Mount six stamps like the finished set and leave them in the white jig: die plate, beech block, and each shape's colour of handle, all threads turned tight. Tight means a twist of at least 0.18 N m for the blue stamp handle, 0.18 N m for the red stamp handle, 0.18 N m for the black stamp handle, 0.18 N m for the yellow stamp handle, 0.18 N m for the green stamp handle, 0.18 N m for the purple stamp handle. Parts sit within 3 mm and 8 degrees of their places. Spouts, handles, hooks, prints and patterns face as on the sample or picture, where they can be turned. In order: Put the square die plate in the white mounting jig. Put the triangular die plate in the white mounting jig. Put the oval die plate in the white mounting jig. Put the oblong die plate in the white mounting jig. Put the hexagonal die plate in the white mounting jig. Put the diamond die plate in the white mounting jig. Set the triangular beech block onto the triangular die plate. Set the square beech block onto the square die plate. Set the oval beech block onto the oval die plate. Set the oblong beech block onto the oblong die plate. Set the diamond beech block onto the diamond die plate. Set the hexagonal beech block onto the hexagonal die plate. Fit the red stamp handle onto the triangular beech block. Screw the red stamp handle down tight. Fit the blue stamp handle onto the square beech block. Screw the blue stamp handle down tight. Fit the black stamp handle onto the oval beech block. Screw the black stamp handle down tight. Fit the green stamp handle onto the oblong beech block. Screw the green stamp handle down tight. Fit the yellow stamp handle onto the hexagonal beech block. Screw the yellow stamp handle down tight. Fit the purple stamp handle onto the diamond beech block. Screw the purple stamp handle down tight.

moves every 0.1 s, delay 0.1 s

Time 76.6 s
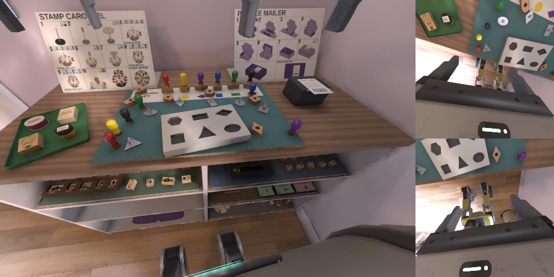C548 R526511303500600500598500520110e592477280 L437514325500600500598500520110e413475259 E488548

hold
B498500496
B492500487
B484500473
B476501459
L502499499 B469502447
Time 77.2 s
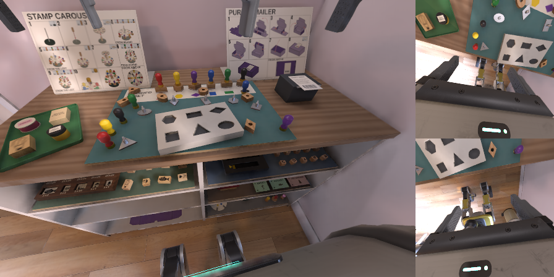C548 R526511303500600500598500520110e592477280 L438514325500600500598500520110e413475259 E488548

R501500499 B464502438
L501500500 B460502431
B457503426
B456503424
R500499499 B456503424
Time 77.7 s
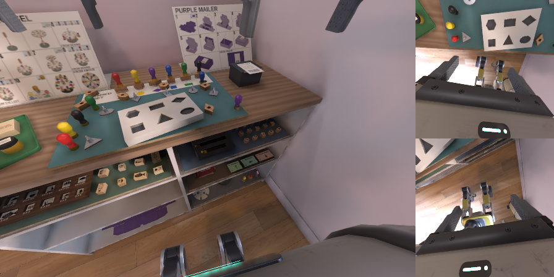C548 R527511303500600500598500520110e592477280 L438514325500600500598500520110e413475260 E488548

L500500500 B458503427
B461503433
R499500500 B466502441
B472501451
L499500500 B478501463
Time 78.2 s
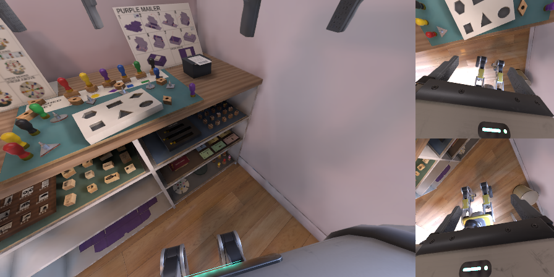C548 R527511303500600500598500520110e592477280 L438514325500600500598500520110e413475260 E488548

B486501476
R498500501 L498500500 B495500489
L498501501 B506500496
B518500496
B532500491
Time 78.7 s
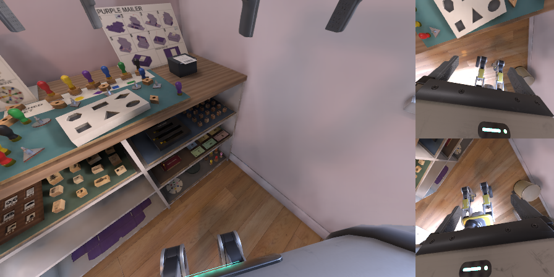C548 R527511303500600500598500520110e592477280 L438514325500600500598500520110e413475260 E488548

B545499487
B554499484
B560499482
B562499481
B562499482
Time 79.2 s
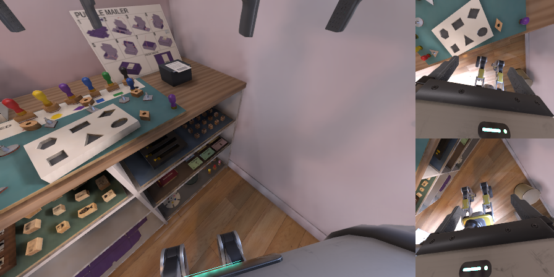C548 R527511303500600500598500520110e592477280 L438514325500600500598500520110e413475259 E488548

B557499483
B549499485
B538499488
B526500492
B512500497
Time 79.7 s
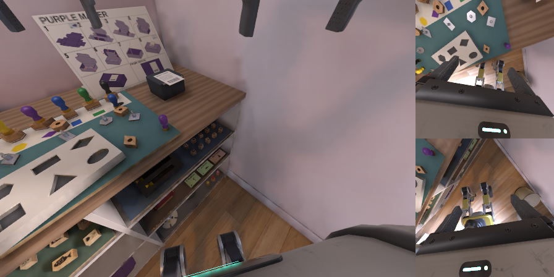C548 R527511303500600500598500520110e592477279 L438514325500600500598500520110e413475259 E488548

hold
hold
R500500499
hold
hold
